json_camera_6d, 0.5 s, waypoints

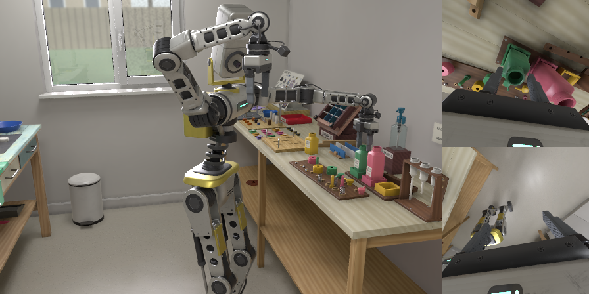R 110 -152 1227, 1 96 28, -42 26 -87, 110. L 646 -2 1868, 1 96 28, 39 26 -88, 52. Base. Camera 1534, -1 -96 -28
{"right": {"position": [0.110, -0.152, 1.227], "rotation": [0.906, 0.109, -0.410, -0.424, 0.262, -0.867], "gripper": 0.110}, "left": {"position": [0.646, -0.002, 1.868], "rotation": [0.921, -0.122, 0.370, 0.390, 0.257, -0.884], "gripper": 0.052}, "base": [0.000, 0.000, 0.000]}

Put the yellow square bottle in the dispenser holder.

{"right": {"position": [0.110, -0.152, 1.227], "rotation": [0.905, 0.109, -0.410, -0.424, 0.262, -0.867], "gripper": 0.110}, "left": {"position": [0.643, -0.025, 1.869], "rotation": [0.899, -0.135, 0.416, 0.437, 0.251, -0.864], "gripper": 0.052}, "base": [0.000, 0.000, 0.000]}
